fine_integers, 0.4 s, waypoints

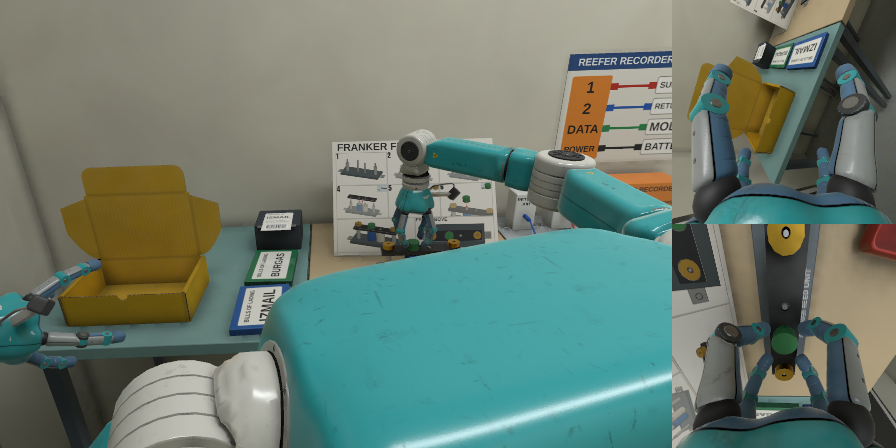R 603 -208 89, 0 0 -100, -48 88 0, 44, tips 0 -29 123, 29 0 123, 0 29 123, -28 0 123. L 373 426 182, 69 -62 -37, -71 -68 -19, 126, tips 0 73 123, 73 0 123, 0 -73 123, -73 0 123. Base. Camera -232 238 532, 88 -27 -40, -31 -95 -3
60308,-20825,8850,-7808,30392,-36,4395,0,-2854,12292,2917,0,12331,0,2882,12285,-2782,0,12278,37307,42583,18223,21284,-10752,15576,12610,0,7272,12312,7281,0,12308,0,-7282,12307,-7280,0,12308,0,0,0

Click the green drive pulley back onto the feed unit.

59518,-20842,16508,-9231,29260,-201,6964,0,-4154,12292,4217,0,12331,0,4182,12285,-4182,0,12278,37295,42588,18228,21282,-10754,15582,12610,0,7274,12311,7282,0,12307,0,-7282,12307,-7282,0,12307,-7,-4,3
